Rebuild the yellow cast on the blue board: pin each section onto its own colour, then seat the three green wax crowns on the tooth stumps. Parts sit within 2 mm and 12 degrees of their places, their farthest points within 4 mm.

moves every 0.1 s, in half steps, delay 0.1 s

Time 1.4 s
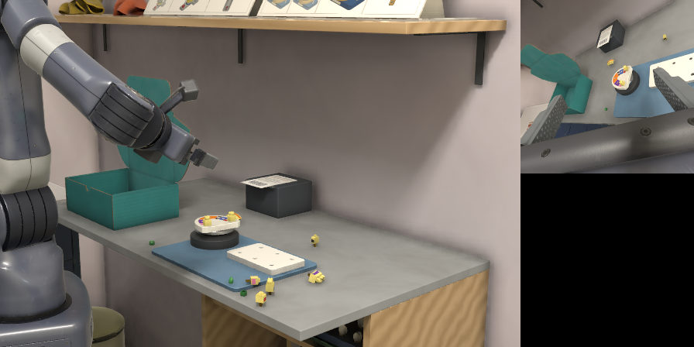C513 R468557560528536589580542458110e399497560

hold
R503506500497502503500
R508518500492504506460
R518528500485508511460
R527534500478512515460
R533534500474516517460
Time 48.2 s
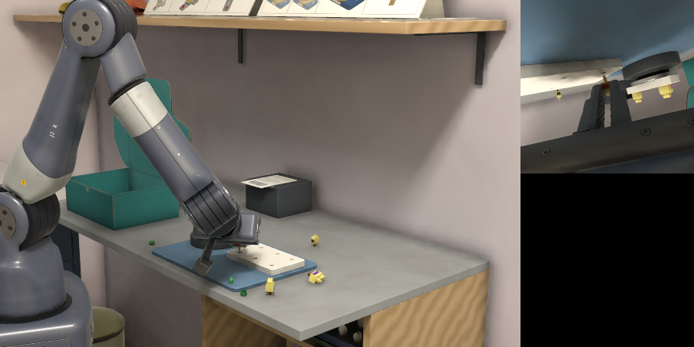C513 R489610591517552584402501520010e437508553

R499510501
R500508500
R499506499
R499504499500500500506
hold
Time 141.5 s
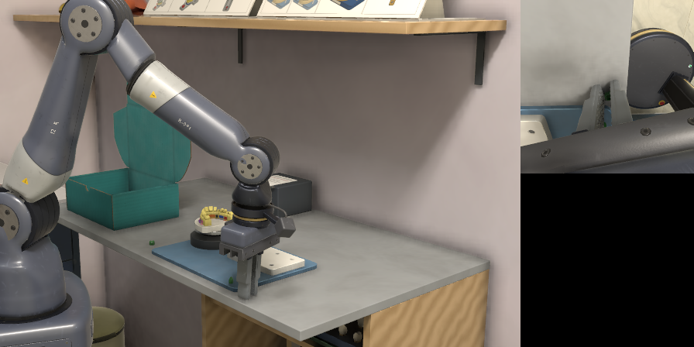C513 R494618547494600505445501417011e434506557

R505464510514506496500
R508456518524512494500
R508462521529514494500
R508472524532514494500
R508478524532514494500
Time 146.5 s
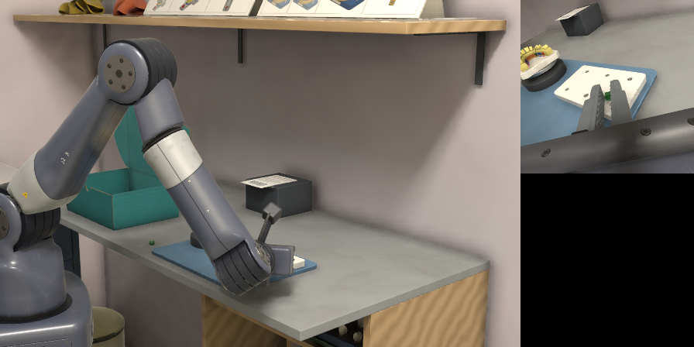C513 R505609574520524595598500479011e453524537

R500504500499500501500
R499508501
R499508501
R499506501
R500506500
R499504499500500500506
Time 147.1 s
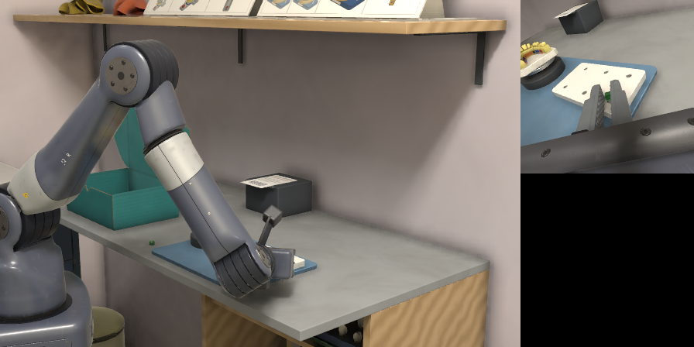C513 R505611574520524595598500479011e454525537

hold
hold
hold
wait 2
R499488501
R499476501497500500500
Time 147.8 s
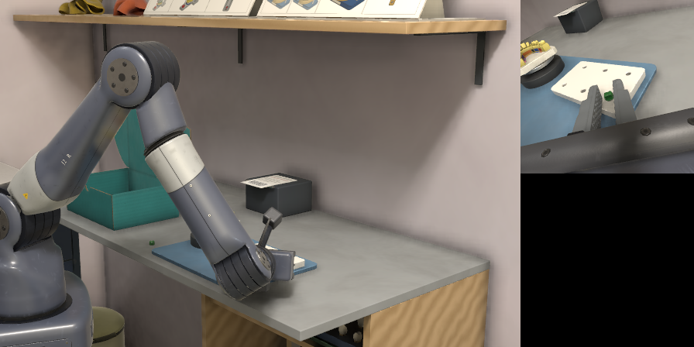C513 R505611574520524595598500479017e454525537

R499470501485500502500
R500472500473500506503
R500478500466500507500
R500486500464500508500
R499490501464500508500
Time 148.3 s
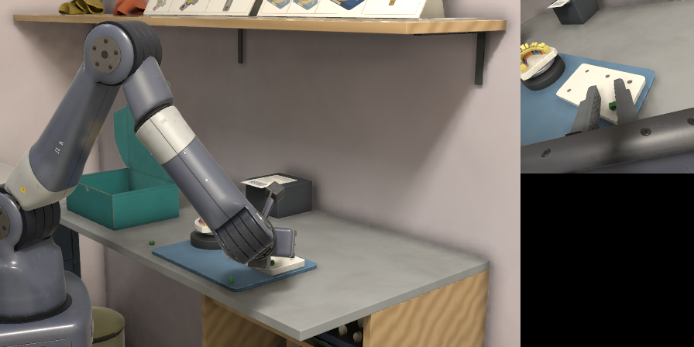C513 R505605574519544588598500479020e443514545

R499492501464500508500
R499494501464500508500
R500496500464500508500
R500498500464500508500
R499498501464500508500
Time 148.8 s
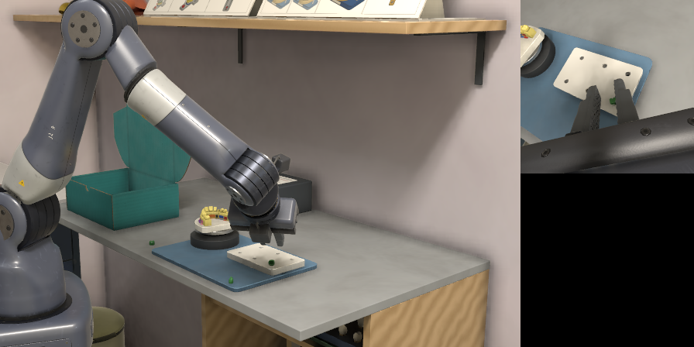C513 R505603574515572568598500479020e434507554

R499498501464500508500
R497500500464500508500
R499504499464500508500
R500504500464500508500
R499506501465500509500
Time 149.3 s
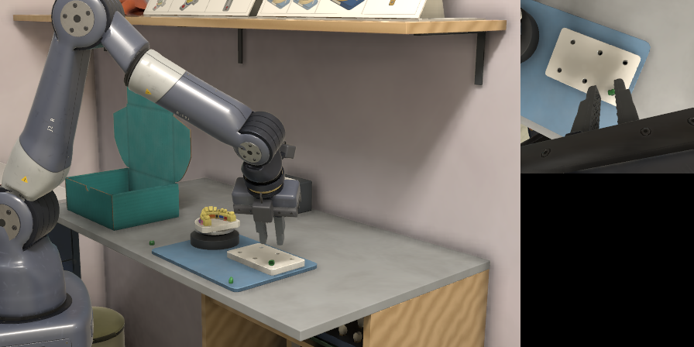C513 R505604574509592539598499478020e430504561

R499508501464500508500
R500510500464498508500
R499512499465498509500
R499516499466500507500
R497518500471500506500
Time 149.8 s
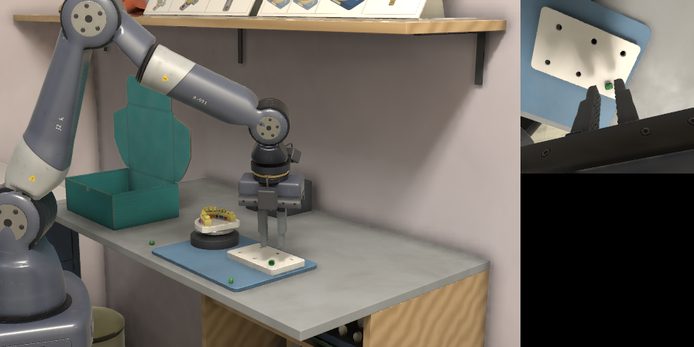C513 R505606574502600507598500479020e433505568

R499518501479500505500
R500516500487500502500
R499510499494500500500
hold
hold
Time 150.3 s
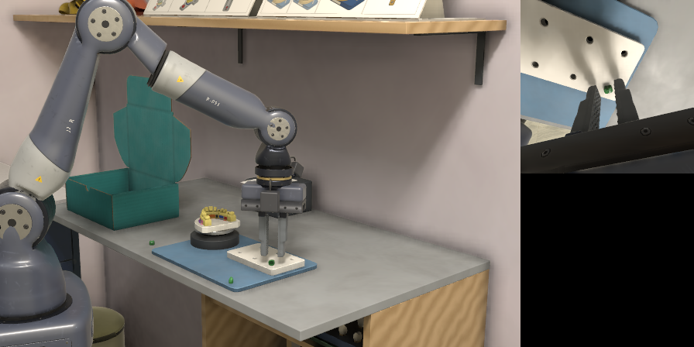C513 R505610574499600492598499479020e436507570

R499508499499500501500
R497516497497500500500
R499514499
R499508499
R499504499
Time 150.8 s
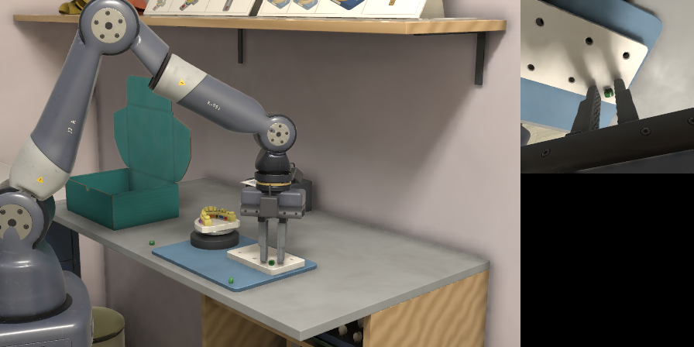C513 R505613574499600491598499479020e437507571

R499502499
R499500499500500500497
hold
hold
R500500500500500500497
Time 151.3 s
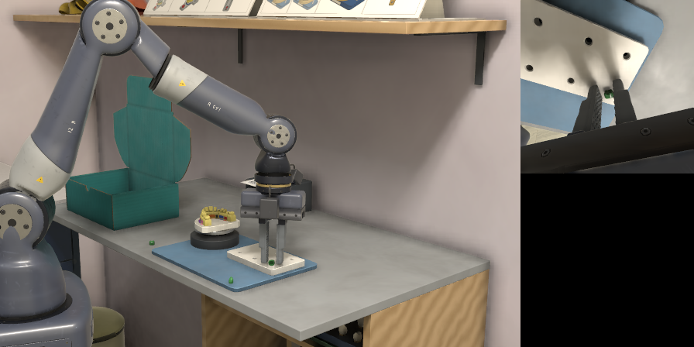C513 R505613574499600491598499479017e437508571

hold
R499498499500500500497
R499498499
R499498499500500500497
hold
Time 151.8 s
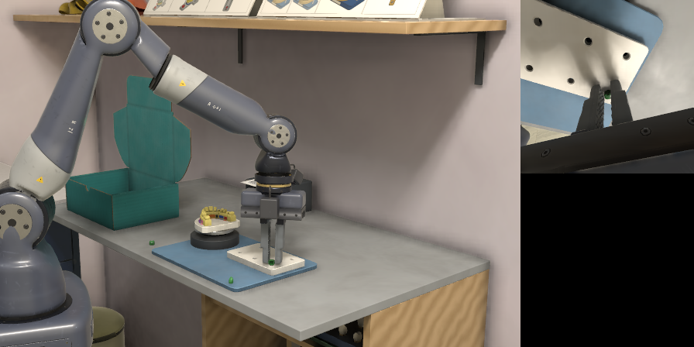C513 R505613574499600491598499479011e437508571

hold
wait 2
R499490501501502499500
R499478501505504497500
R500474503515506489500
R499474504523510480500
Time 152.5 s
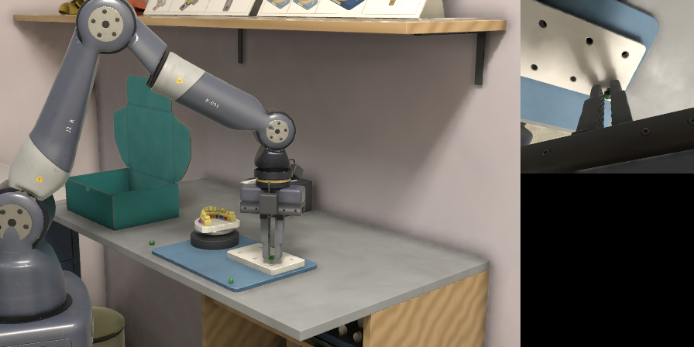C513 R505610575502600496597497476011e434506570

R500478506527514479500
R499484507529514480500
R502490507529514480500
R500490506529514480500
R500492506529512480500
